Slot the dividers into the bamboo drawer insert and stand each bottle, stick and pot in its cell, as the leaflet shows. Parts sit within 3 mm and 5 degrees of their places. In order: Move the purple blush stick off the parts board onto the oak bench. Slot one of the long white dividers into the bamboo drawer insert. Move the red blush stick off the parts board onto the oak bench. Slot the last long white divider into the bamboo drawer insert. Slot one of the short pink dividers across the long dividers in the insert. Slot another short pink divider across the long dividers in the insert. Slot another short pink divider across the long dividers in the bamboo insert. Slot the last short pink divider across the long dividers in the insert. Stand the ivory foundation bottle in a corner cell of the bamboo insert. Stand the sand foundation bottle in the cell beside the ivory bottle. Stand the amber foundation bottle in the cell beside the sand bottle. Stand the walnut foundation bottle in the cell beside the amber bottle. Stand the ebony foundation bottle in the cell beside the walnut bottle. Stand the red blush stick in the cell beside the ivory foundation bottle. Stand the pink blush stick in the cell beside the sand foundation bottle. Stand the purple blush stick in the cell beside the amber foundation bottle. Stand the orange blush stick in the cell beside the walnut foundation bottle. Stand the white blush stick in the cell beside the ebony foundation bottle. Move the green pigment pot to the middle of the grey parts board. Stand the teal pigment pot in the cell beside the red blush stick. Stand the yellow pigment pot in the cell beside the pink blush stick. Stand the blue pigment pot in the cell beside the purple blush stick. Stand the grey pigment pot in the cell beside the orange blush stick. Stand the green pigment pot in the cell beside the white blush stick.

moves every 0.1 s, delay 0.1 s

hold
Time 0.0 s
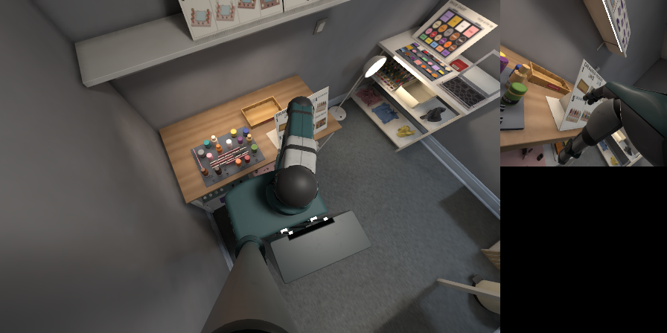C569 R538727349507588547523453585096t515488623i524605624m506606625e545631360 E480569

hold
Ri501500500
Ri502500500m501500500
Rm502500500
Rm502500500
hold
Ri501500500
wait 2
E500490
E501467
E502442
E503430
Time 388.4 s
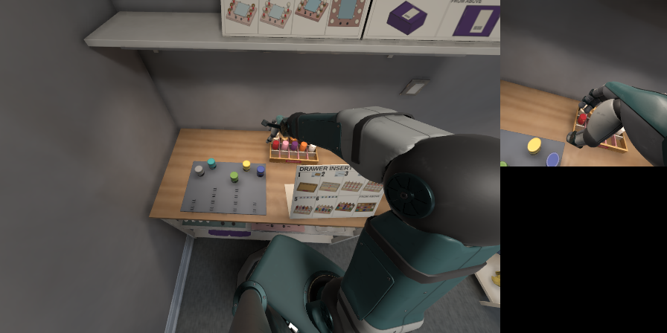C558 R518633373463592512530500595051t515513625i524580626m506580626e545536266 E535558

R501500500 B489501445
B487501438
B486501432
B485501428
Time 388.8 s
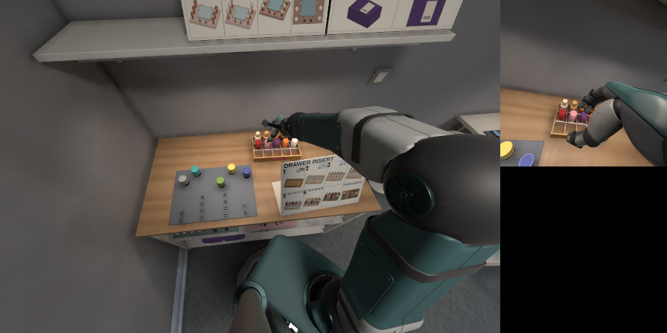C558 R519633373464592512530500595051t515513625i524580626m506580626e544536267 E535558

R501500500 B485501424
B485501422
B484501421
B484501422
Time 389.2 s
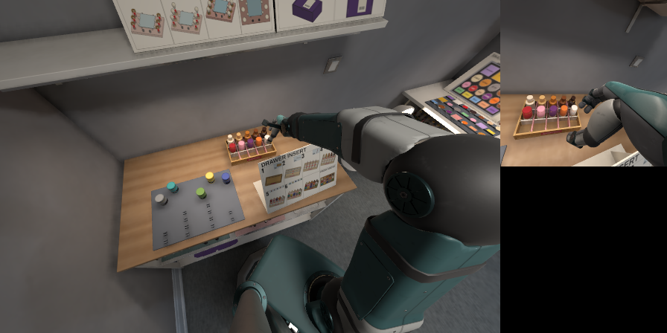C558 R519633373464592512530500595051t515513625i524580626m506580626e545536267 E535558

R500499499 B485501425
B486501429
B487501435
B488501442
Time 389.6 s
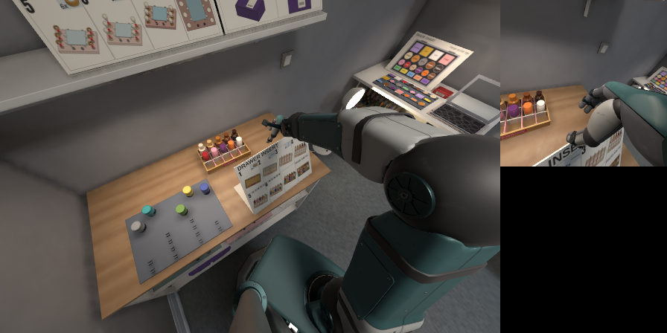C558 R519633373464592512530500595051t515513625i524580626m506580626e545536266 E535558

R500500500 B490501450
B492501458
R500500500 B494501468
B495500478
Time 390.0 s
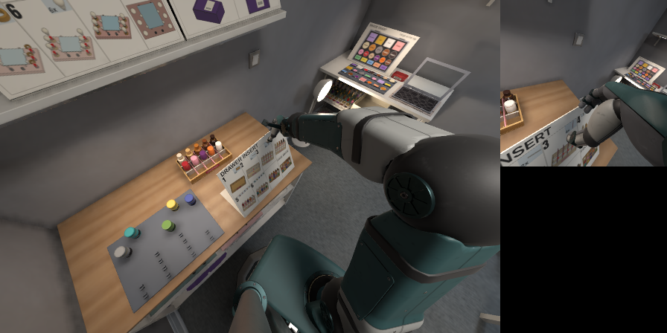C558 R519633373464592512530500595051t515513625i524580626m506580626e545536267 E535558

R499500500 B497500489
R499500500 B496500497
B489500500
B477500500
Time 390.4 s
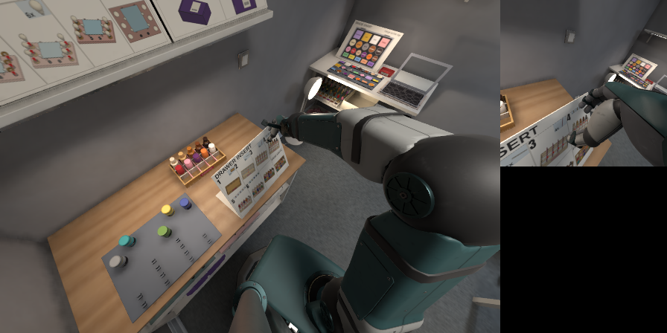C558 R518633373463592512530500595051t515513625i524580626m506580626e544536266 E535558

B465500500
B456500500
B448500500
B441500499
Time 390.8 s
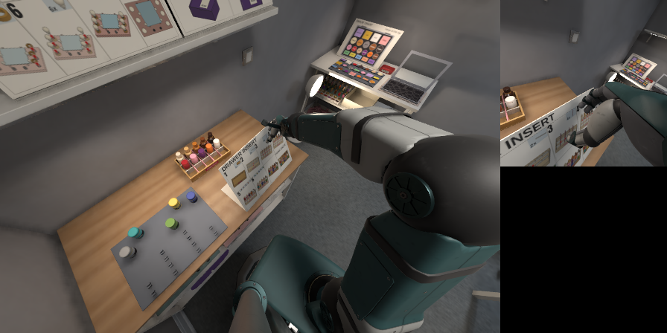C558 R518633373463592511530500595051t515513625i524580626m506580626e544536267 E535558

B436500499
B435500499
B435500498
B437500498
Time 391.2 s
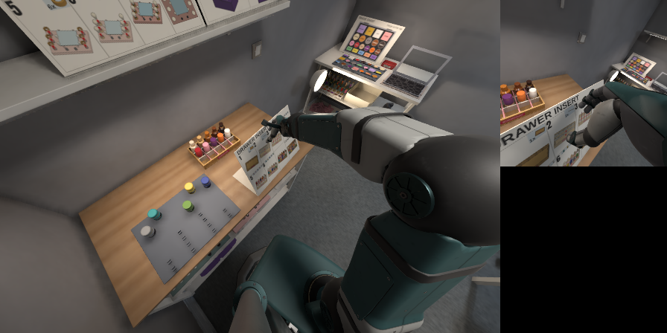C558 R518633373463592512530500595051t515513625i524580626m506580626e545536267 E535558

B441500498
B448500499
B456500499
B466500499
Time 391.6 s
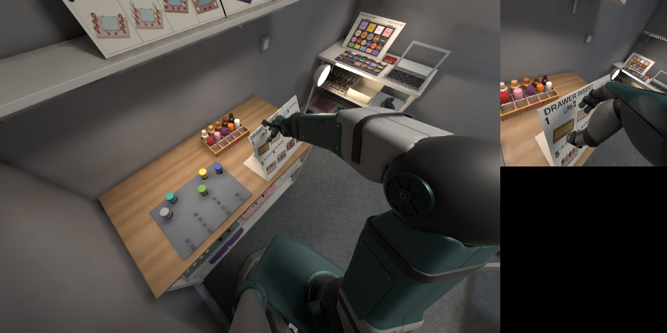C558 R519633373464592512530500595051t515513625i524580626m506580626e545536267 E535558

B476500499
B488500499
B498500502
B503500508
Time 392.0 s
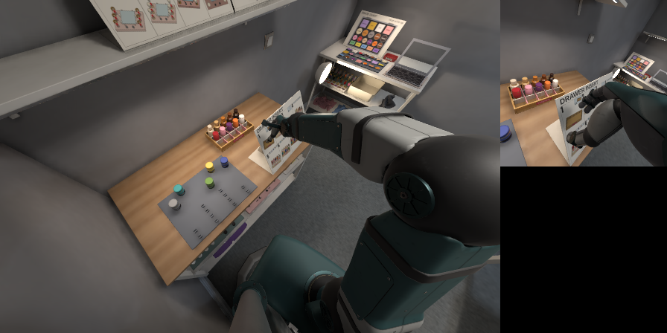C558 R519633373464592512530500595051t515513625i524580626m506580626e545536267 E535558

B505500516
B506500525
R498500499 B508500534
B510501541
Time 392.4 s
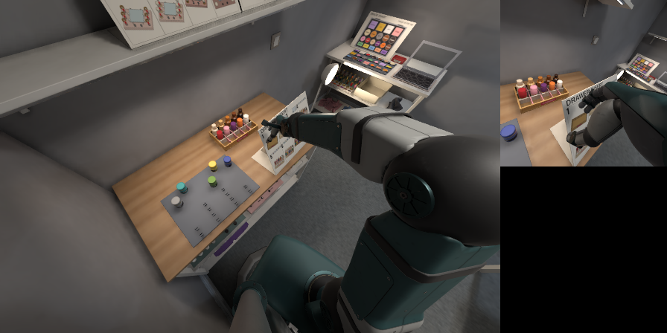C558 R518633373463592512530500595051t515513625i524580626m506580626e545536267 E535558

B512501548
B513501554
B515501560
B516501565
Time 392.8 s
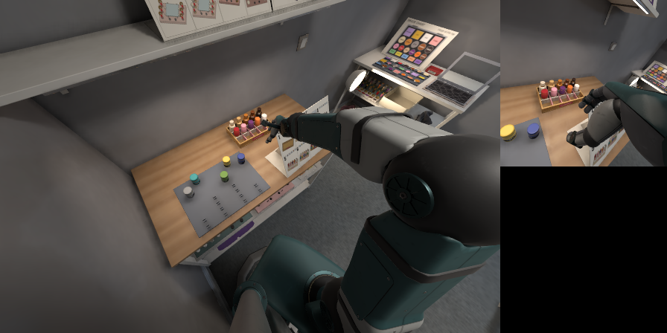C558 R518633373463592511530500596051t515513625i524580626m506580626e544536267 E535558

R499500500 B517501570
B518502575
B519502578
B520502579
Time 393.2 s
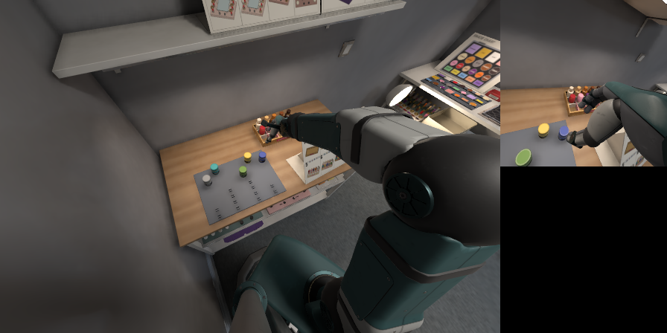C558 R518633373463592511530500596051t515513625i524580626m506580626e544536267 E535558

B520502579
B520502581
B520502581
B520502580
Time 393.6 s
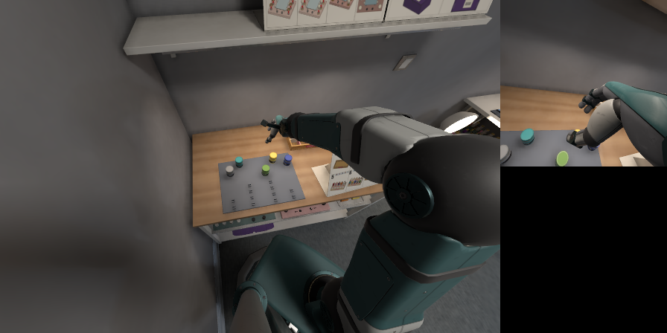C558 R518633373463592511530500596051t515513625i524580626m506580626e544536267 E535558

R500500500500500500500 B519502579
B518502575
B517502572
B516502567
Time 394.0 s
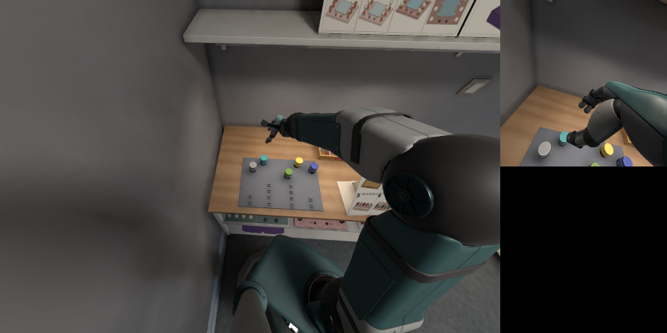C558 R518633373463592511530500596051t515513625i524580626m506580626e544536267 E535558

B515502562
R500499500 B514502557
B513501551
B511501543
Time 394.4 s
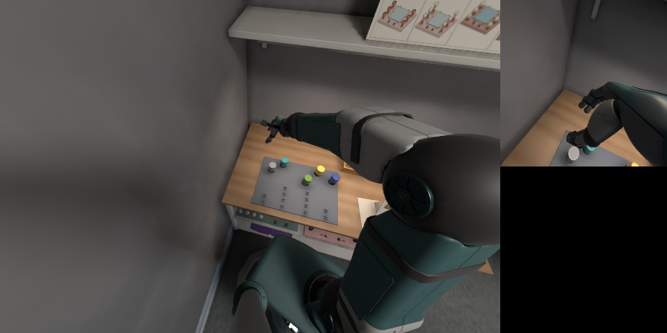C558 R518633373463592511530500596051t515513625i524580626m506580626e544536267 E535558

R501500500 B509501537
B506501530
B504501522
B503501514
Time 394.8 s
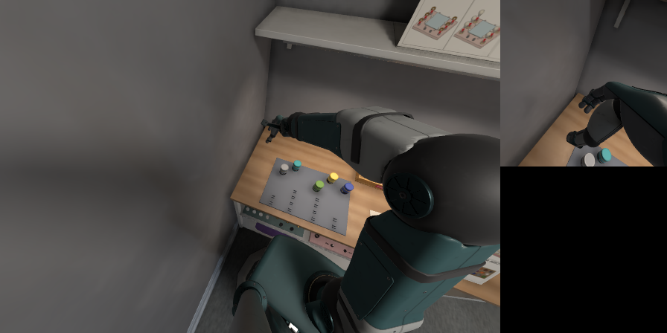C558 R518633373463592511530500596051t515513625i524580626m506580626e544536267 E535558

R501500499
hold
hold
R500499500
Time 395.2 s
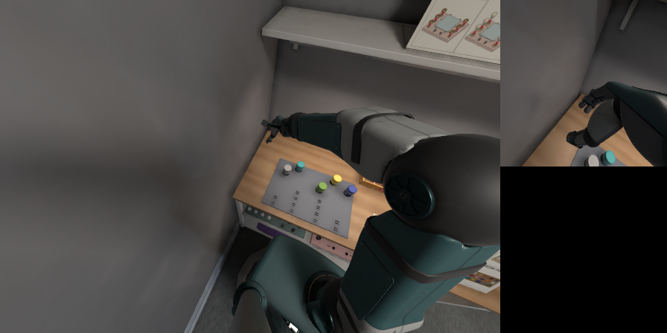C558 R518633373463592511530500595051t515513625i524580626m506580626e544536266 E535558

hold
hold
B500500500
E490499
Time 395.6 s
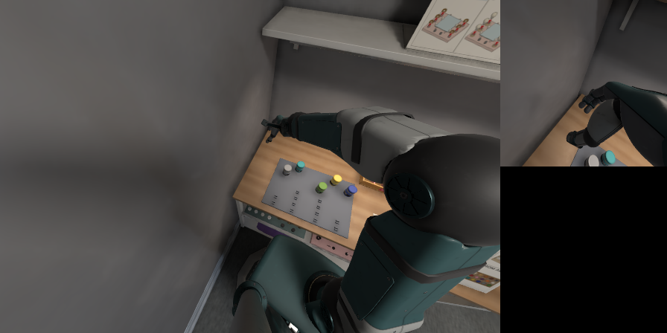C558 R518633373463592511530500595051t515513625i524580626m506580626e544536267 E535558

E467496
E434491
E402487
E378484
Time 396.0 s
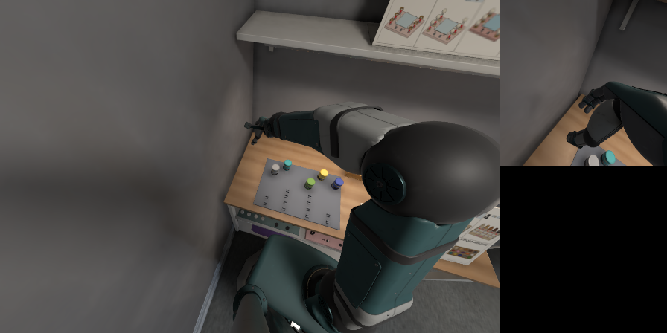C557 R495633374462592505513500599051t515513625i524580626m506580626e538536274 E526557

E369483
E375483
E397486
E431491
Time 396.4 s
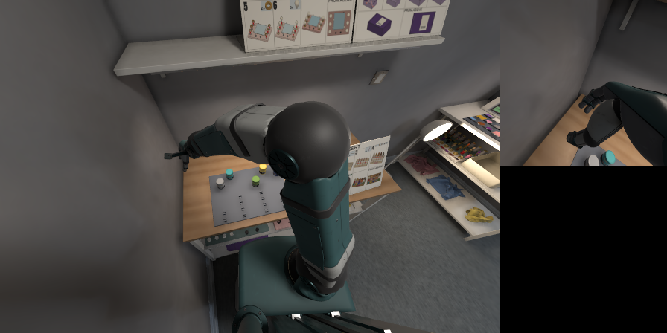C553 R422635351465592485460500592051t515513625i524580626m506580626e511537288 E494553

hold
hold
hold
hold
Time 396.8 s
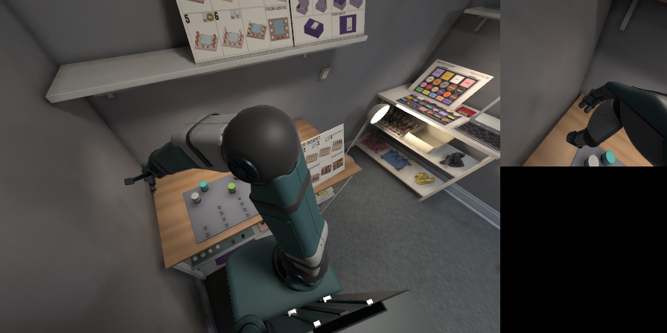C551 R402635335468592479445500583051t515513625i524580626m506580626e501538289 E484551

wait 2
R501501501
R505507506500502500500
R510515513500503500500
R515524521500505500500
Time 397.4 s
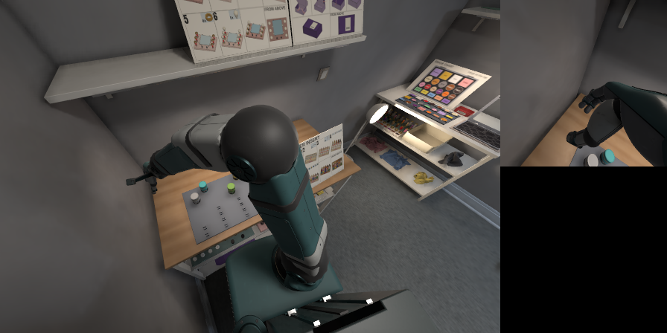C551 R403637337468592479446500584051t515513625i524580626m506580626e500538289 E484551

R520530527500507500500
R522533530500507500500
R523535530500507500500
R523535531500508500500
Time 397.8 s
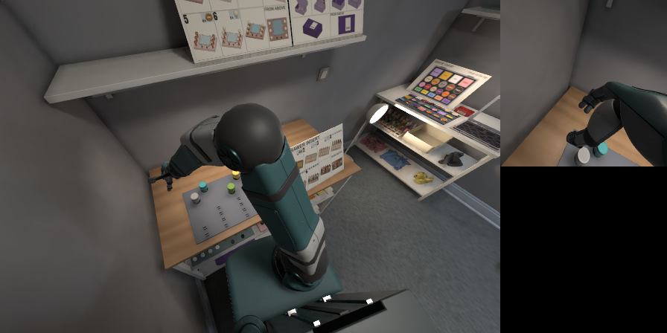C551 R411650348466592482454500589051t515513625i524580626m506580626e497541295 E484551

R524534531500508500500
R524534531500508500500
R524534531500507500500
R523534531501507500500
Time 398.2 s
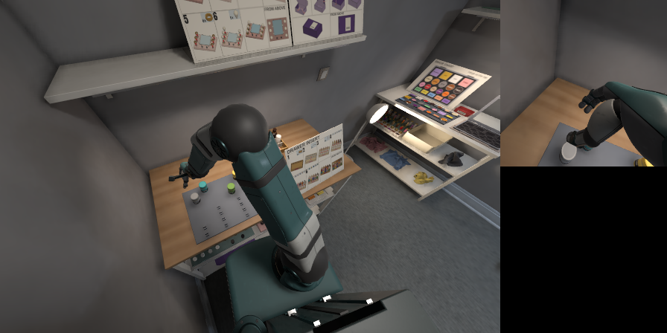C551 R420665361464592486465501594051t515513625i524580626m506580626e493547305 E484551

R523534530501507500500
R521536527500507500500
R517536523500506500500
R511529513
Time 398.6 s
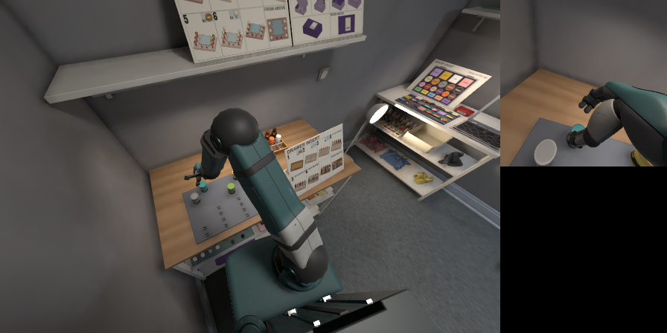C551 R429681373463592490474501597051t515513625i524580626m506580626e489556317 E484551

R505519505
R502510501
R501505501
R501502501
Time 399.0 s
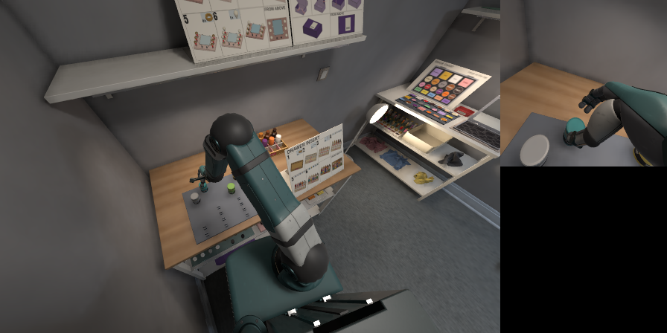C551 R431689375463592491476500597051t515513625i524580626m506580626e487563323 E484551

hold
hold
hold
R500510501
R500519501
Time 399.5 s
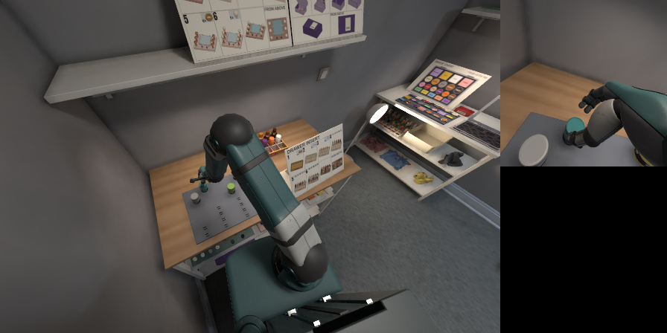C551 R431689376463592491476500597051t515513625i524580626m506580626e487563323 E484551

R500522501
R500519500
R501512500
hold
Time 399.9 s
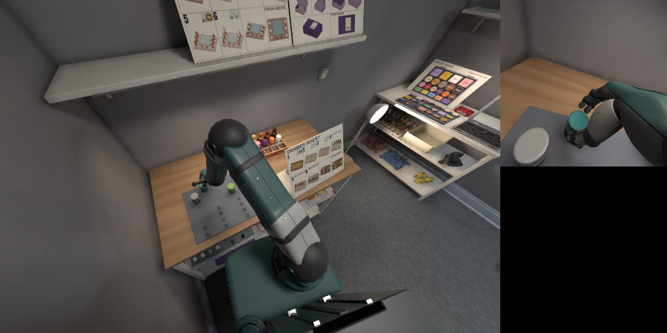C551 R431697376463592491476500597051t515513625i524580626m506580626e484570326 E484551

hold
hold
Rt500505500i500495500m500494500
hold
Rt500505500i500495500m500494500
